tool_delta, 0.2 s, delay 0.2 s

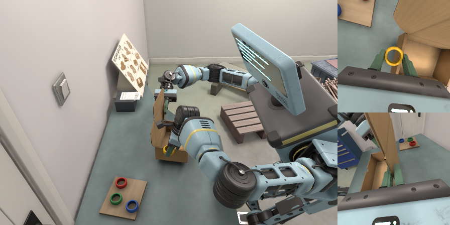R -41 715 898, -10 30 -95, -99 2 12, 6. L -16 746 680, -34 94 6, 19 0 98, 45. Base. Camera 864, -1 63 78, 100 2 0

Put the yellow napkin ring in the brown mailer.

R498500500500499500498 L502600501500500500492 B500500500
